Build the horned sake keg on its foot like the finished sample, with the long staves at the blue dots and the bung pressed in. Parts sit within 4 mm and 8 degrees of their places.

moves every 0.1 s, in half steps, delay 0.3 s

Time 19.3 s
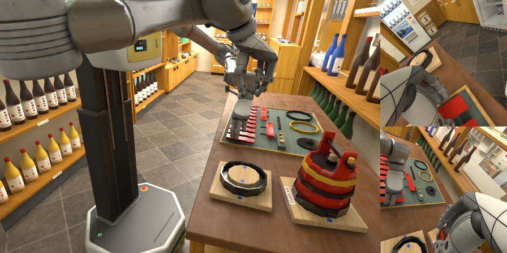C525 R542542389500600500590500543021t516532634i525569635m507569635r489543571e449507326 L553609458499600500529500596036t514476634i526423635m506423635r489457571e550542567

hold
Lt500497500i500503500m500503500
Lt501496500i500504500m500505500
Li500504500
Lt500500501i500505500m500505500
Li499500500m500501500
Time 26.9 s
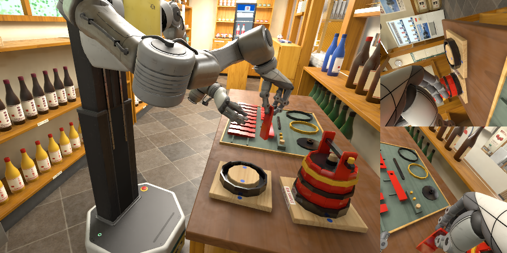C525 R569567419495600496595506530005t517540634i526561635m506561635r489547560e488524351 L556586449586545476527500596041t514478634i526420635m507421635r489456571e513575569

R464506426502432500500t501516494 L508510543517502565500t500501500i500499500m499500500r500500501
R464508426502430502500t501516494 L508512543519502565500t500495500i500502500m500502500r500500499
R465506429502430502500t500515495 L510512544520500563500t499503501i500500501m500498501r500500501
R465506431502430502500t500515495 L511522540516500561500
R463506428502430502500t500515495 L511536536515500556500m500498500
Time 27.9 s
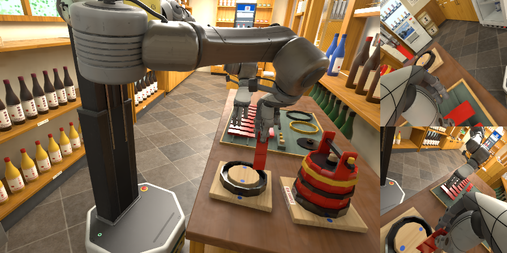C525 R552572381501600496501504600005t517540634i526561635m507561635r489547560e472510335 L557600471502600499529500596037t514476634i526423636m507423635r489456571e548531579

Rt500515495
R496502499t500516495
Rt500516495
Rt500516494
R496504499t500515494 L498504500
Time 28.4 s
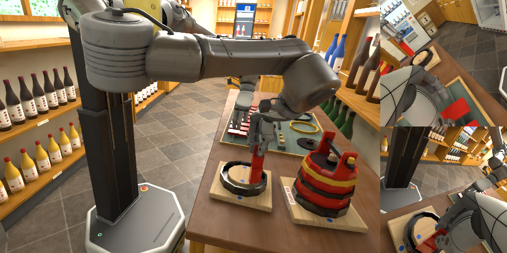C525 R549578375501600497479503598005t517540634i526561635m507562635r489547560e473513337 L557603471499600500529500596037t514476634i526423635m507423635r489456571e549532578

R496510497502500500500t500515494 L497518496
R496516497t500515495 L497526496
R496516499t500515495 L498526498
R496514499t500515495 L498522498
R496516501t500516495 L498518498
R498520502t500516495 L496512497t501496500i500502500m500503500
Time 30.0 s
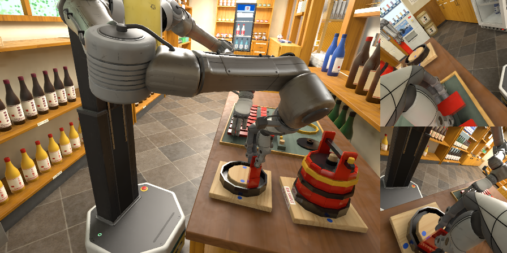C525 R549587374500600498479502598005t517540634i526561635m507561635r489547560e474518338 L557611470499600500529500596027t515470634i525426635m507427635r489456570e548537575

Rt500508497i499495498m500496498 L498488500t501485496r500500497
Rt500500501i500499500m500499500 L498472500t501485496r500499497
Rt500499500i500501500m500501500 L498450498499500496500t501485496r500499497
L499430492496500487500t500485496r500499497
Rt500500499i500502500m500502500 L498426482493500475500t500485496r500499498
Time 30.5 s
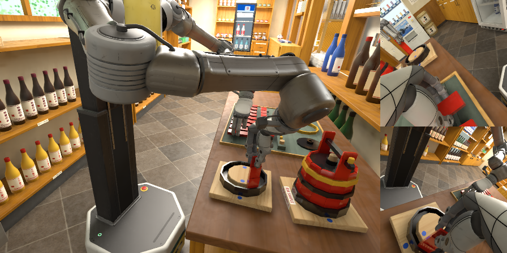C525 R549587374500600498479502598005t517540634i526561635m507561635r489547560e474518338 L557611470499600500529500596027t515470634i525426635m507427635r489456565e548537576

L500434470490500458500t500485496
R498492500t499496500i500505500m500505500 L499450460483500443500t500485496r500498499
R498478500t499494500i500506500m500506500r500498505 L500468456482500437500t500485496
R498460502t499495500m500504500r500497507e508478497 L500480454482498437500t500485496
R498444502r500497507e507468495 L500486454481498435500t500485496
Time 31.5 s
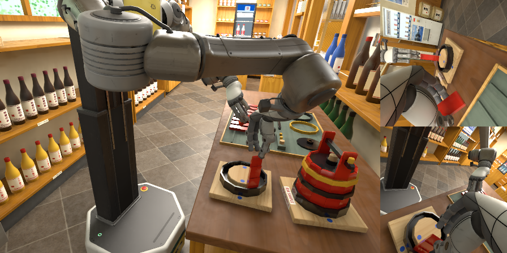C525 R549576375500600498480502598021t516532634i526569636m507569635r489543569e473512336 L561587453567571481527500596027t515470634i525426635m506427635r489453560e533558572

R522474574500572500500 L506494458484500439500t499485496
R522484578500572498500e495484495 L505498464487500450500t499485496
R524486578500570498500 L502502472491500462500t499485496
R522486578502572498500 L500504484495500475500t499485496
R522486580502572498500 L501502494498502488500t499485496
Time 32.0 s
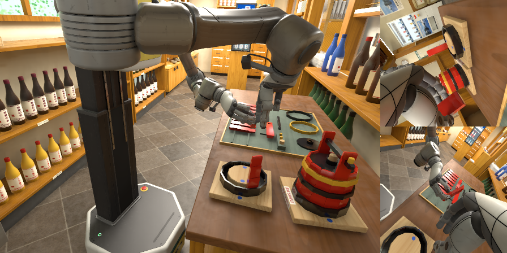C525 R553562389498600497529504596021t515532634i526569636m507569635r489544571e469505333 L564582441595520476525500597027t515470634i525426635m506427635r489453560e509580561

R522488580500572498500 Lt499485496
R524488580498572498500 L500500502t499485496
R524486580501572496500 Lt499485496
R524486578501572496500 Lt499485496
R522488578498570498500 Lt498485496
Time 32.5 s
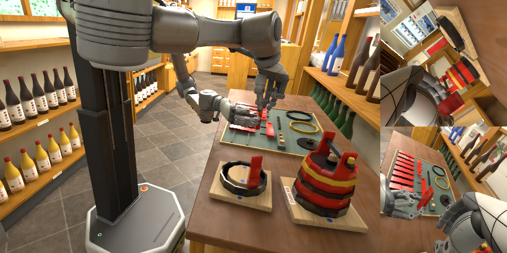C525 R559558408496600499581504559021t515532634i526569636m507569635r489544571e475505336 L565582437597500475525500597027t515470634i525426635m506427635r489453560e497587555

R520488573498568500500 Lt498485496
R517488565498560500500 Lt498485496
R513492550498544500500 Lt498485496
R508494531498528500500 Lt498485496
R500498512 Lt498485496
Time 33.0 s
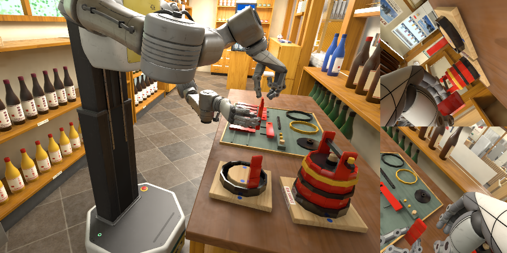C525 R566555428497600501600503498021t515532634i526569636m507569635r489544571e495514353 L565582437597500475525500597027t515470634i525426635m506427635r489453560e497587555

Lt498485496
Lt498485496
R498498500 Lt498485496m500508498
R497506504498500500500 Lt498485496
R499518508494500499500 Lt497485496
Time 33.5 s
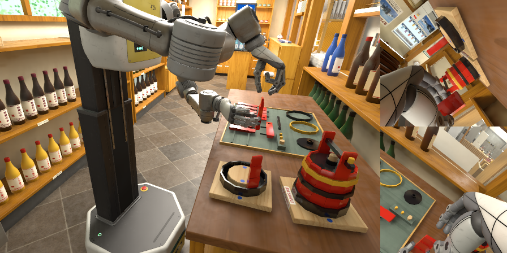C525 R568554435497600501597503475021t515532634i526569636m507569635r489544571e503515363 L565582437597500475525500597027t515470634i525426635m506427635r489453560e497587555

R499530510494498499500 Lt497485496m500508497
R499538510494498499500 Lt497485496
R497540504496498499500t500503500i500496500m500497500 Lt497485496
R496536501t501504500i500494500m500495500 Lt497485496
R496524499500500500500i500494500m500495500 Lt497485496i500507499
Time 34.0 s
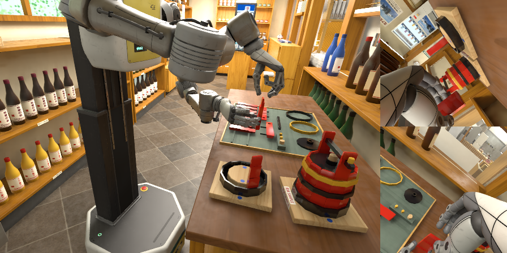C525 R568557437497600498597503476021t515532634i526569636m507569635r489544571e504517365 L565582437597500475525500597027t515470634i525426635m507427635r489453560e497587555

Rt501504500i500494500m500495500 Lt497485496
R498502500i500494500m500495500 Lt497485496
Rt500503501i499493500m500495500 Lt497485496
Rt500499500i499499499m500497500 Lt497485496
Rt501507498i499496498m499498499 Lt497485496
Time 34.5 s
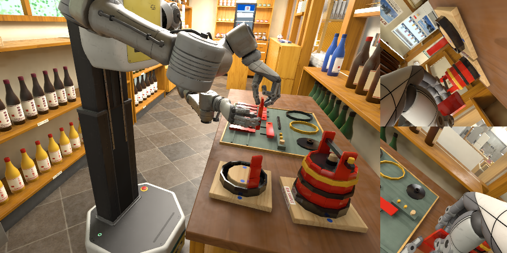C525 R568565437497600496597502476010t516536634i526562636m507563635r489544571e503521366 L565582437597500475525500597027t515470634i526427635m507427635r489453560e497587555

Rt501514495i499494497m499496497r500500497 Lt498492498i499503499m500504499
Rt502519494i498491497m499494496 Lt500499500i500499500m500500501
Rt501517494r500500497 Lt500501500m500499500
Rt501517494i498490496m500492496r500500497
Rt501516494r500500497 Lt500501500i500499500m500499499
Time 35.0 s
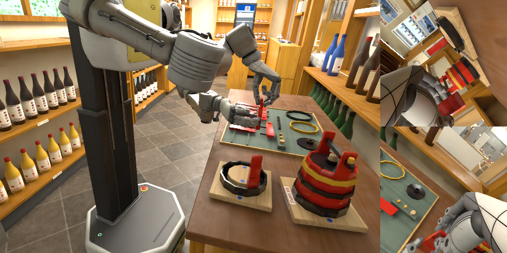C525 R568565437497600496597502476006t516537634i526559636m507560635r489544570e503521366 L565582437597500475525500597027t515470634i526427635m507427635r489453560e497587555

Rt501516495m499492497r500500497 Lt500501500
Rt501517495i497491497r500501497 Lt499505500i500495500m500495500r500500501
Rt501517494r500501497 Lt499506500m500495500r500502505
Rt501517494r500501497 Lr500501505
Rt501516494r500501498 Lr500501506
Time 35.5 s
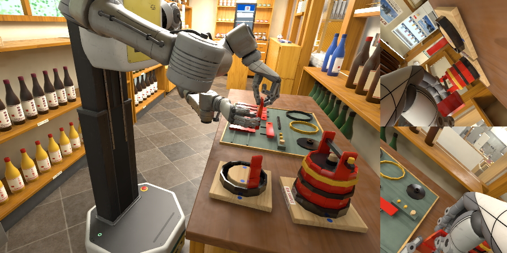C525 R568565437497600496597502476005t517538634i527559635m507560635r489544565e503521366 L565582437597500475525500597031t515472634i526425635m507426635r489453560e497587555

Rt501516494i498490496 Lr500501505
Rt501516494r500502499 Lr500502505
R506498497t501516494 L488498502
R523498493t501517494m500493496 L471498506m499500500r500501502
R521500477500492500500t500517494 L459498519503500508500
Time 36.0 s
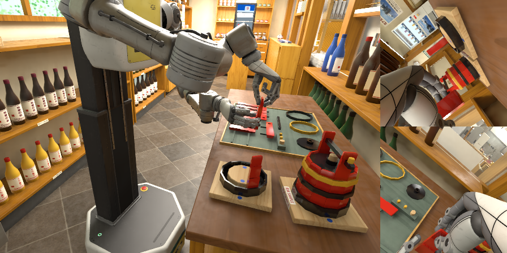C525 R568565437497600496597502476005t517538634i526559636m506560635r489545561e503521366 L565582437597500475525500597041t514478634i526420635m507421635r489455568e497587555

R504502452502480500500t500517494e468486451 L457500537507500525500
R477506428502468500500t500516495e438484419 L467502552510500542500
R450510410502458500500t500516495e411486399 L486506557515500554500
R434512402502454500500t500517495e391486394 L502510559518502561500t500499500
R431512402504452501500t500517494e382478401 L508512560520502563500t500495500i499503500m500502500r500500499
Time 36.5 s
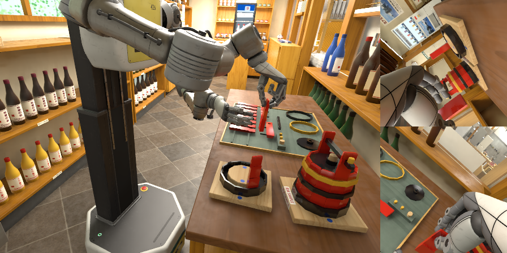C525 R572566432496600496598503483005t517538634i526559636m507559635r489547560e501519362 L558582442596509475525500597041t514478634i526420635m506421635r489457571e496585561

R430510404504452501500t500517494e383462413 L510508562519500565500t500499500i500501500m500501500r500500501
R428510406504452503500t500517494 L510508564520500563500t500497500i500502500m500501500r500500501
R430510404502452502500t500516494 L512508562518500563500t500501500
R430512404502452502500t500516494 L516510563517500565500
R434514408504456503500t500516494 L518510561517500565500
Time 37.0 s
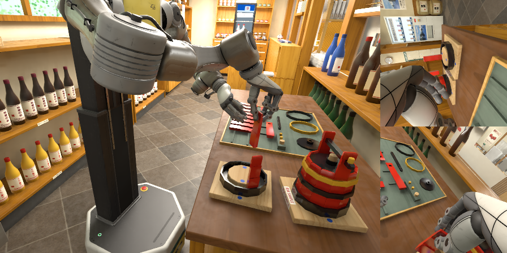C525 R557569407498600497597503524005t517538634i526559636m507560635r489547560e473514337 L558587457577560479527499596037t514475634i526422635m506422635r489457571e521565577

R442518420504462503500t500516495 L518512561517500565500
R456524440502470502500t500516495 L518520559518500561500
R475530464502482502500t499516495 L519534553515500556500
R488526484t499517494 L515540538510500544500
R496514497500498500500t499517494i498491497 L509540521507498525500
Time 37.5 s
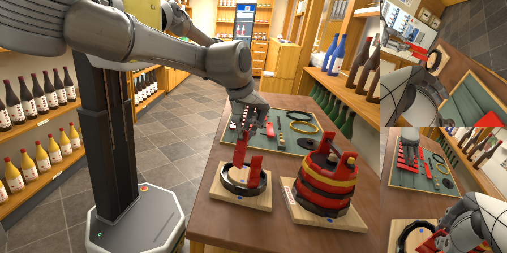C525 R540573384498600498579503561005t517538634i526559636m507560635r489547560e448498325 L559593474531595491529499596037t514476634i526423635m506422635r489457572e541533588

Rt499517494 L503530508503498510500
Rt499517494 L499514504
R496498501t499516494
Rt499516494
Rt499516494
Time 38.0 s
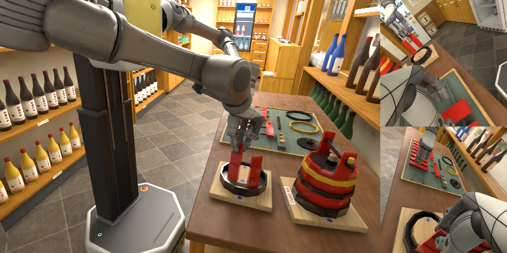C525 R537578379498600498574503567005t517538634i526559636m507560635r489547560e446498325 L561603483500600500529500596037t514476634i526423635m506422635r489457572e547522586

Rt499516494
R498500502t499516494 L498500500
R496506501502502498500t499516494m499493497 L498512498500502500500
R496512503506502497500t499516494 L497522496500504500500
R496514501t499516495 L497526496
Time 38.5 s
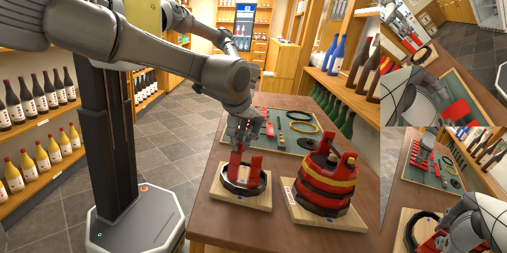C525 R537578379498600498574503567005t517538634i526559636m507560635r489547560e446498325 L561604483499600500529500596037t514476634i526423635m506422635r489457572e547523586

R498514502503500496500t499516495 L496526497
R498516502500500498500t498516494 L498522500
R498518502t498516494e512508504 L498516498t500499500i500502500m500501500
R496526499t498516494 L498508498t501496500i500505500m500504500
R498528498t498516495
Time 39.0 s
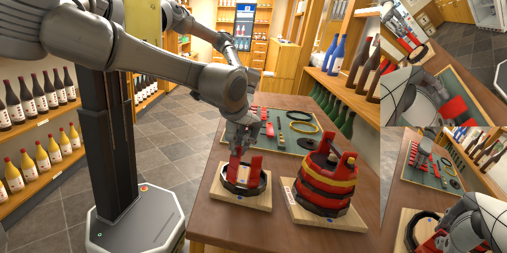C525 R536582379500600501574499567005t517538634i526559636m506560635r489547560e444500325 L560610483499600500530500595037t514476634i526423635m506422635r489457572e547526584

R494528497t501514496i497489496m500491496 Lt501496500i500505500m500504500
Rt501512497m500491496 Lt500501500i500501500m500504500
Rt500506499i498491497m500493497r500499501 Lm500504500
Rt500503500i499493498m499495498r500499502 Lt500499500i500502500m501500500r500500499
Rt500503500r500498503 Lt501490498i499505499m500501499r500500498
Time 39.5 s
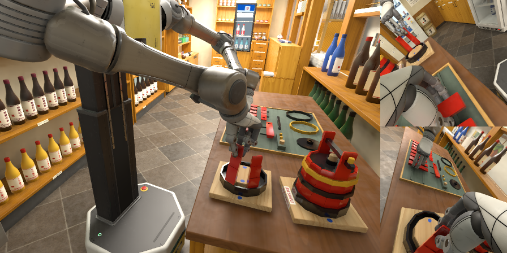C525 R537583380501600501574499567004t517541633i526561637m507562636r489547560e446501325 L560611483499600500530501595030t515473634i526427636m506426635r489457572e547528583

Lt502484496i499507498m500504498r500500497
Rt500502500i498491497r500499503 Lt502482495i499508497m500507497r500500497
Lt501484496i499509497m500508497r500500497
Lt501485497r500500497
Lt501485497r500500497
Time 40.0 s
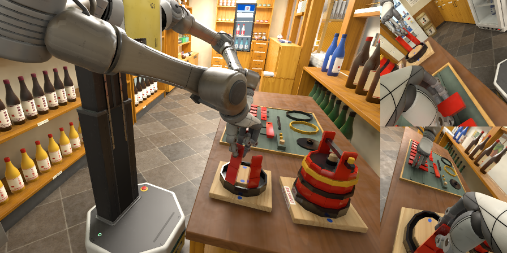C525 R537584380501600501574499567006t517542632i527563637m507564637r489545563e446502325 L560612483499600500530501595027t515471633i526429635m507428635r489457569e547528583

Rt500505499 L499498496t501485496m499507498r500500497
Rt501511497i499494498m500495498 Lt501484496r500499497
Rt501513496i499494498r500500499 Lt501484496i499508498r500499497
Rt502514496m500495498 Lt501484496r500499497
Rt502515495r500501498 Lt501484496r500499498
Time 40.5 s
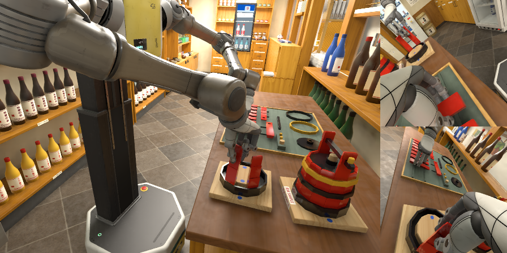C525 R536587379500600501575499567008t516537634i526560636m506562636r489545565e445503325 L561612482499600500530500595026t515471634i526429635m507428635r489456564e547528583

Rt502516494i498493497m500494497 Lt501484496
Rt501508498i499496499m500497499 L498488500t501484496r500498499
Rt500499500i500499500m500499500r500499501 L498470500t501484496
Ri500499500m499500500 L499450496499500496500t501484496
Rt500499500i500500499 L497432490497500490500t501484496
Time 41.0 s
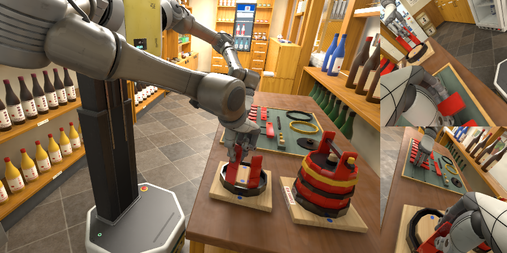C525 R536587379500600501575499567008t516538634i526561636m507562636r489546563e445503325 L560611482499600500530500595026t515471634i526429635m507428635r489455561e547528583

R498500500t500499500i500501500m500501500 L497428477495500475500t500484496
Rt500499500i500502500m500502500 L495436459490500458500t500484496
R498492500t499495500i499505500m500506500r500500501 L494452443483500445500t500484496e470574500
R498482502t499495500i499508499m500506499r500499504 L494468437480498439500t500484496
R498466502t499497500r500499505 L496480437481498435500t500484496
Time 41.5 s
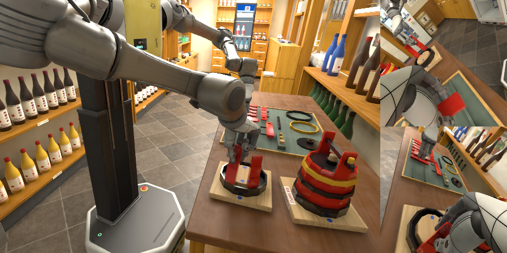C525 R536587379500600501575499567012t516535634i527562637m507563636r489545564e445503325 L561596478513599497530499595026t515471634i526429635m507428635r489453560e547522585

R500450500t500501500i500503499r500499504 L496484437481498435500t500484496
R501436504500502500500r500500503 L496488437481498435500t500484496
R502424512500504500500 L498490437481498435500t500484496
R512422528500514502500 L499492435481498433500t500484496
R529430554500526502500 L499492435481498433500t500484496
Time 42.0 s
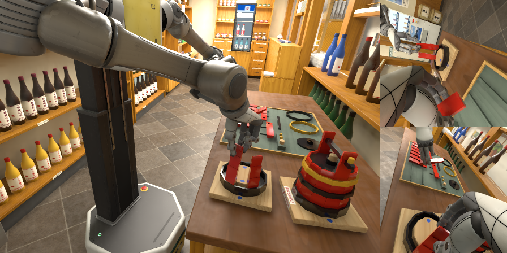C525 R536579379500600501575499566022t515531634i526570635m507570635r489543570e444499325 L563588461562576482528499596026t515471634i526429635m507428635r489453560e536548581

R544448579500538502500 L500494437481498435500t500484496
R554466594498546502500 L502494442482498439500t500484496
R558476605498550502500e610550539 L501498450485500448500t500484496e394570431
R558480609500552500500e622548553 L499500462489500460500t500484496e410550437
R558480611500554500500e630542568 L499504478495500475500t500484496e432532452
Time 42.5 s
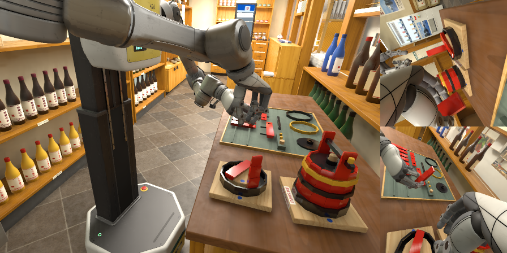C525 R543562392499600501588501548022t515532634i526570635m507570635r489544571e450496326 L565583444593526475526500597026t515471634i526429635m507428635r489453560e512577566

R558478611498554500500e636530585 Lt500484496
R554480606498550502500 Lt500484496
R551482598498546502500 L500498502t500484496
R542486580498538500500 Lt500484496
R528490558498528500500 Lt499484496
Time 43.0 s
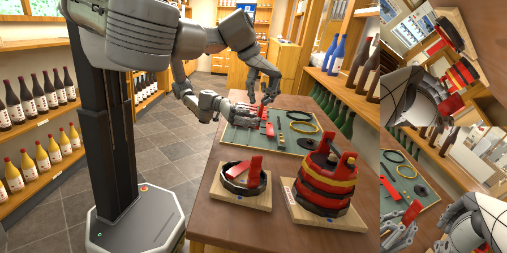C525 R559556419498600501600502502022t515532634i526570635m507570635r489544571e482507341 L565582437597501475525500597026t515471634i526429635m507428635r489453560e492588553

R515492536498518500500 Lt499484496
Lt499484496m500507498
R500498502 Lt499484496
Lt499484496
Lt499484495
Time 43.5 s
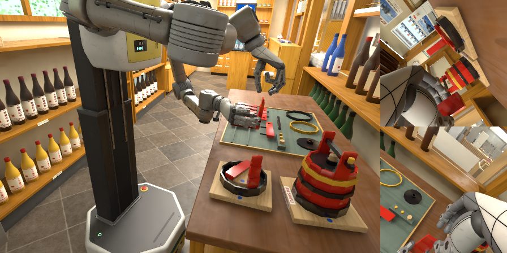C525 R568553436497600501597503475021t515532634i526570635m507570635r489544571e503508361 L565582437597501475525500597026t515471634i526429635m507428635r489453560e492588553

Lt499484495
Lt499484495
L498498502t499485496
Lt499485496
Lt499485496
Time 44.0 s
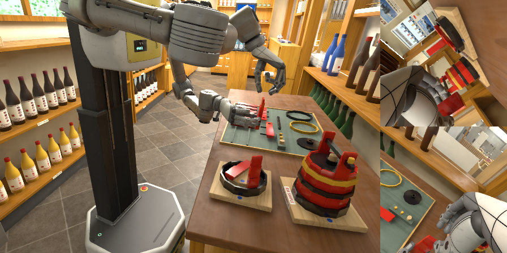C525 R568553435497600501597503475021t515532634i526570635m507570635r489544571e504508362 L565582437597501475525500597026t515471634i526429635m507428635r489453560e492588553

Lt499485496
Lt499485496
R498502502 Lt499485496
R498514502502500502500 Lt499485496
R500526502504498503500 Lt499485496
R500536502504496503500e494520499 Lt499485496
R500540502t500502500i500499500m500498500e496520501 Lt499485496
R498536502t501505500i500496500m500495500 Lt499485496
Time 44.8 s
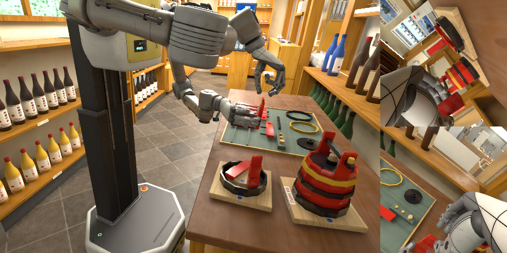C525 R568556436496600501597504475021t515532634i526570635m507570635r489544571e504509362 L565582437597501475525500597026t515471634i526429635m507428635r489453560e492588553

R496530501m500495500 Lt499485496
R496518499t501504500i500496500m500495500 Lt499485496
R498506500t501504500i500496500m500495500 Lt499485496
Rt501504500i500496500m500495500 Lt499485496
Rt500499500i500496500m500499500 Lt499485496
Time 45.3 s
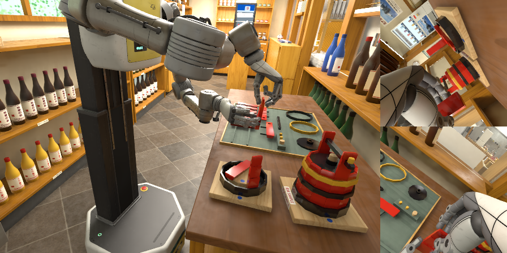C525 R568565436495600502597506477013t516537634i526566635m507565635r489544571e502515362 L565582437597501475525500597026t515471634i526429635m507428635r489453560e492588553

Ri500495500 Lt499485496
Rt500502499i499500500m500498499 Lt499488497i499506499m500505498
Rt501510497i499499499m500495498r500500499 Lt500496499i500502499m500502499
Rt502517495i499496498m500492497r500500497 Lt500501500i500500499m500499500
Rt502519494i499492497m499491496 Li500499500
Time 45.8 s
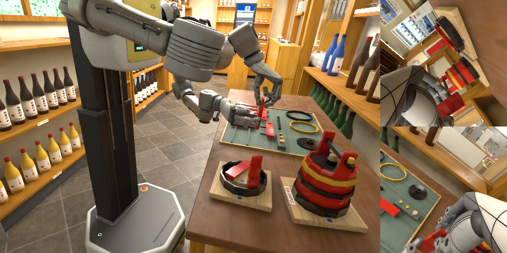C525 R569565436495600502597505477009t516536635i526561636m507562636r489544571e502515362 L565582437597501475525500597026t515471634i526429635m507428635r489453560e492588553

Rt502517494r500500497 Lm500499500
Rt501516494r500500497 Lt500501500i500499500m500499500
Rt501516495r500500497 Lt500503500i500497500m500497500
Rt501516495r500501497 Lt499506500i500494500m500494500r500501503
Rt501516495r500501497 Lt499504500r500503506
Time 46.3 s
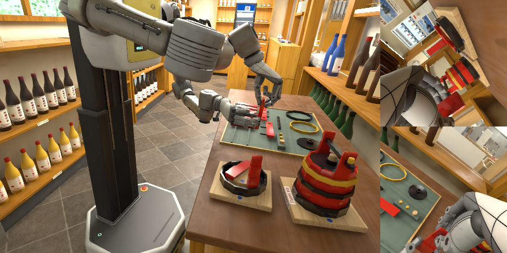C525 R569565436495600502597505477005t517540634i526562635m506561636r489544567e502515362 L565582437597501475525500597030t515473634i526427635m507427635r489453560e492588553

Rt501516494r500501497 Lr500503507
Rt501516494r500501497 Li499499500r500502507
Rt501516494 Li499499500
R500498500t501516494r500501499 L494498501r500500503
R517498496t501516494r500501499 L479498505
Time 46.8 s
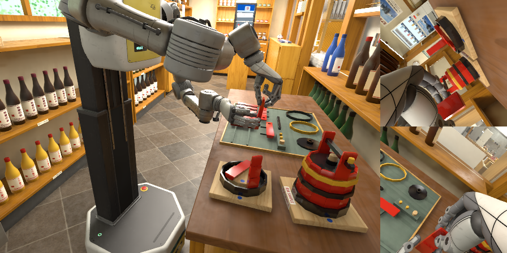C525 R569565436495600502597505477005t517540634i526562635m506561636r489545562e502515362 L565582437597501475525500597041t514478634i526421635m507421635r489456567e492588553

R532498488500496500500t501516494m500491495 L466498514500500502500
R530500474500476500500t501516495 L459498533504500515500
R518502458502454500500t501516495 L463502553508500531500
R503502448502440498500t501516495e452476437 L480506570514502548500
R489504446502432498500t501516494m499491496e448470436 L500510577516502559500t500499500i500501500m500501500
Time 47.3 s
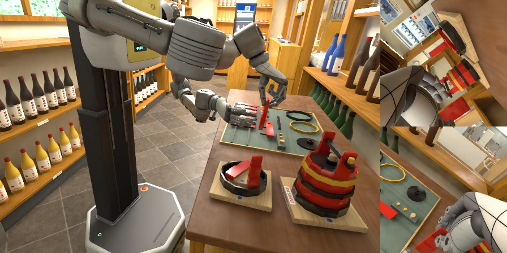C525 R573566434495600502598506480005t517540634i526562635m507561635r489546560e503515363 L561582439597503475525500597041t514478634i525420635m507421635r489457571e489588555

R485504448500430498500t501516494e449468443 L512512578520502563500i500500501
R483504447502430498500t500516494e458462454 L515510581519500565500t500493499i500503500m500503499r500500499
R483504447502428500500t500516495 L515508581519500565500t500499500i500502500m500501500r500500501
R483504445502430500500t500516495 L517508581519500565500t500496500i500503499m500502500r500500499
R483504443502430498500t500516495 L519510581519500565500t500502501i501500500m500500501r500500501
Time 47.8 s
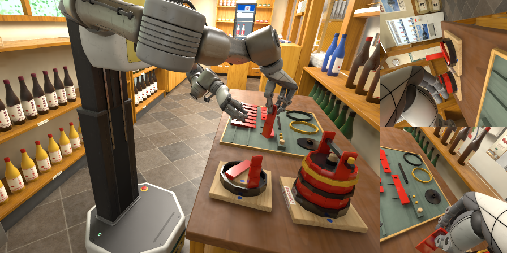C525 R573567421494600499593505537005t517540634i526562635m506561635r489546560e492508349 L558586458583550477527500596040t514477634i525421636m507421635r489457571e510572576

R483504445502430498500t500516494 L520510579519500565500t500497500i500502500m500501500r500500499
R483504447500430500500t500516494 L522510578517500565500t500502500i500499500m500499500r500500501
R483504447500430500500t500516494 L524514578517500565500i500499500
R481504449502428500500t500516494 L523526572516500559500
R481504449502428500500t500516495 L520536559513498550500
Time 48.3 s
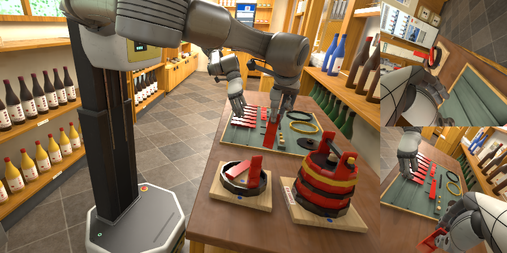C525 R570569407497600497553504585005t517540634i526562635m506561635r489546560e486499343 L561592480541590489529499596034t515474634i526424635m507423635r489457571e533536593

R481504449502428500500t500516495 L511540538510498534500e527480477
R481506447500428502500t500516495 L504536517504500517500e517508480
R481506447500428502500t500516494 L501522504e510514485
R481504449500430500500t500516494 L500508500e505508493
R474512450498434500500t500516494
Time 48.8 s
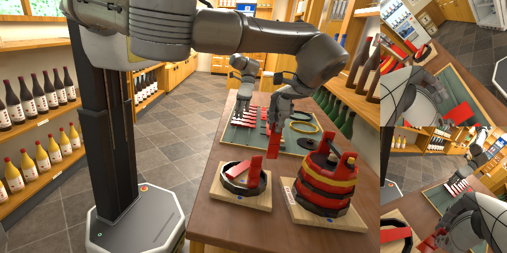C525 R566570393500600497491503600005t517540634i526562635m506561635r489546560e489504345 L564602495501600499529500596037t514476634i526423635m507422635r489457572e545511592

R468520453498440502500t500516494
R464528465498458502500t500516495
R466530479498476502500t499516495
R477520491t499516495
Rt499516494
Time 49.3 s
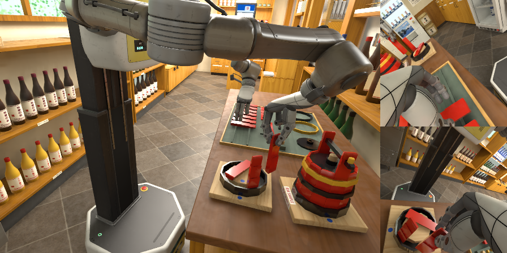C525 R561574380502600498438503578005t517540634i526562635m506561635r489546560e494506351 L564604496499600500529501596037t514476634i526423635m507422635r489457572e545513591

R496498499500500500500t499516494
Rt499516494
R494500499t499516494
R490504501500498500500t499516495
R486510500502496502500t499516495e503502504
